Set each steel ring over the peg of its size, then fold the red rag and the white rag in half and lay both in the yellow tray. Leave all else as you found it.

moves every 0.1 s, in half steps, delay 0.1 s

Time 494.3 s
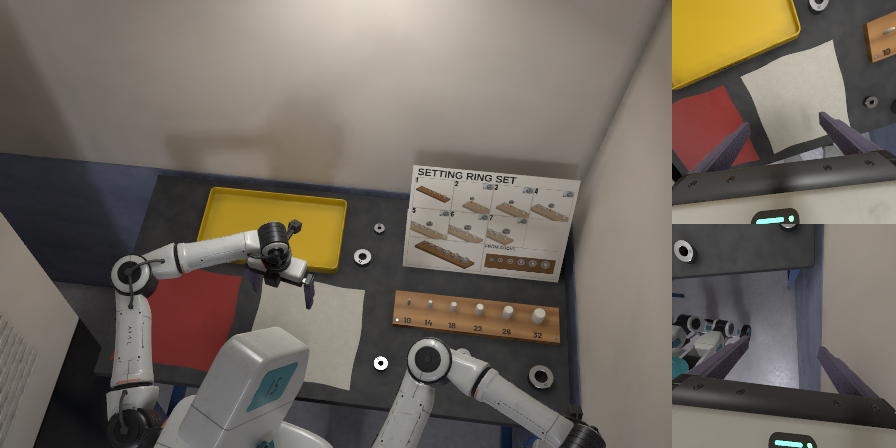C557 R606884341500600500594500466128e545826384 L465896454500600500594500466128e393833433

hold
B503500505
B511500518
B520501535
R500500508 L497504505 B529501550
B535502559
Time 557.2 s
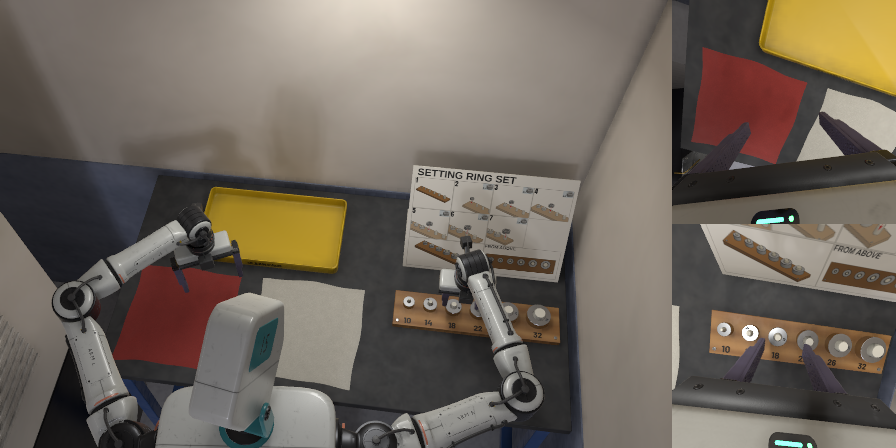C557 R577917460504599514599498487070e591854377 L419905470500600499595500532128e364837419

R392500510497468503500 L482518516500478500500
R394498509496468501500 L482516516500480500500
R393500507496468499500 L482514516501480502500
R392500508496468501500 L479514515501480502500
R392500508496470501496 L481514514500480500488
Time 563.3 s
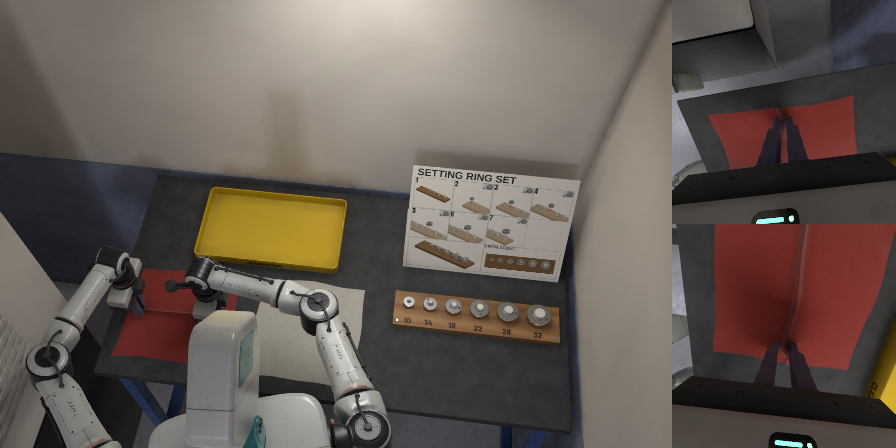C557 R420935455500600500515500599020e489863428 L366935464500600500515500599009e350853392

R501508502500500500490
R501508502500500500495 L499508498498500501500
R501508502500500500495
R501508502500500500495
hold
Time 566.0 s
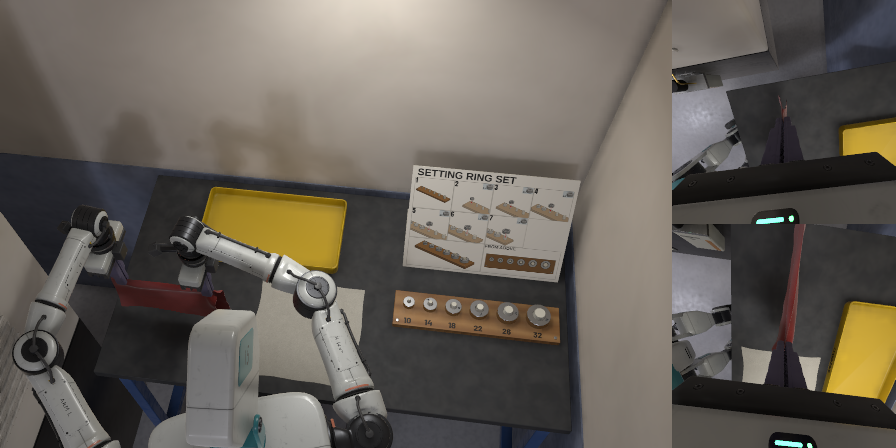C557 R420892455500600500515500599003e488840427 L366892464500600500515500599002e352833390

B530499471
R504504507 L502504508 B544498458
B552498450
B554498448
B550498451
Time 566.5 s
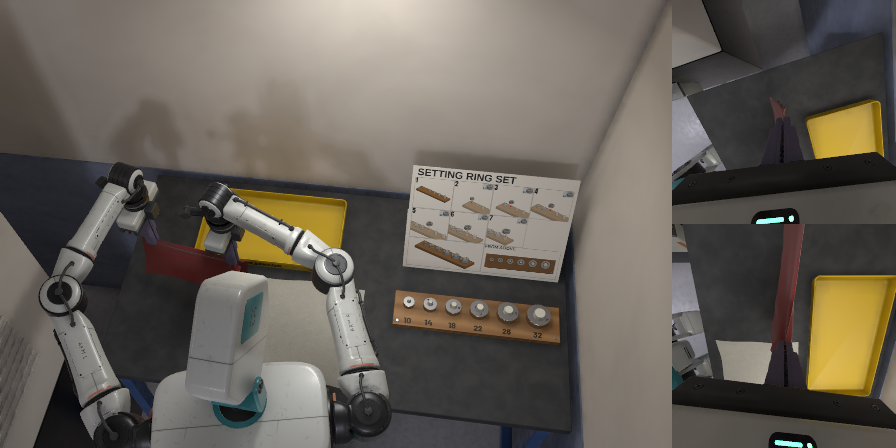C557 R435892481500600500529500596003e497840441 L383892497500600500529500596002e358833421

B541498460
B528499472
R499498496499500498500 B513499487
R496498495 L494496495
R496496495
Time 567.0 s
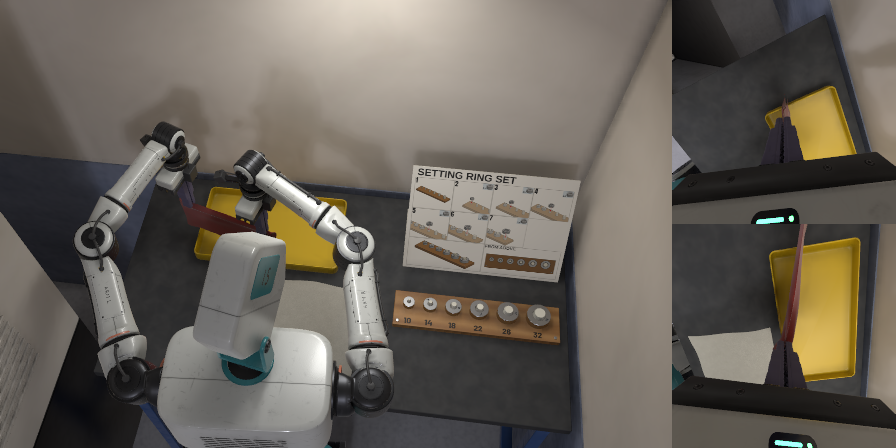C557 R450893499500600499540501592003e508840454 L400893521500600499539501592002e368833453

hold
L501502502
hold
hold
hold
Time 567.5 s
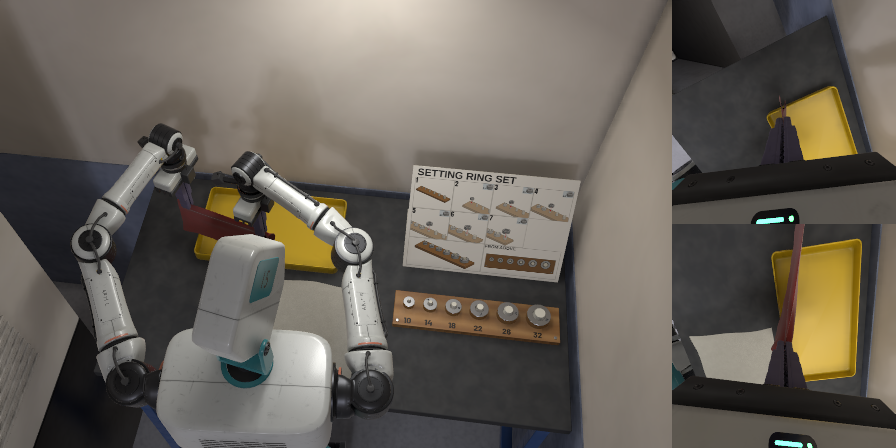C557 R449892498500600500539500592003e507840454 L399892520500600500539500592002e368833452

hold
hold
R500500500
hold
hold
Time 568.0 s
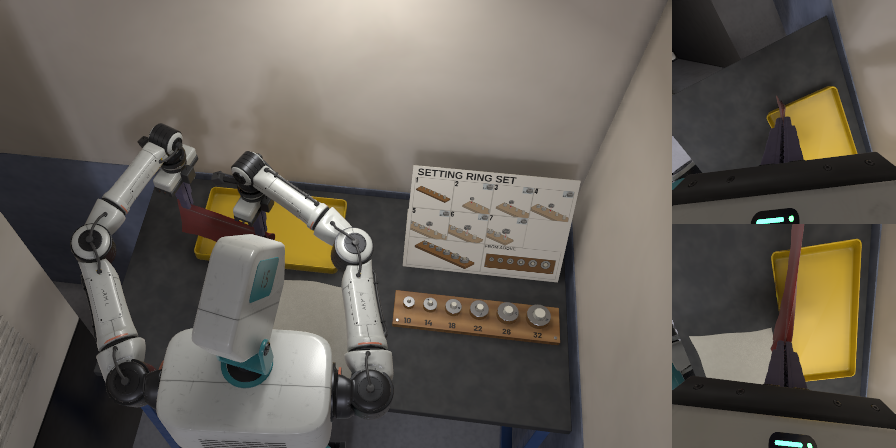C557 R449892498500600500539500592003e507840454 L399892520500600500539500592002e368833452

hold
hold
hold
hold
hold
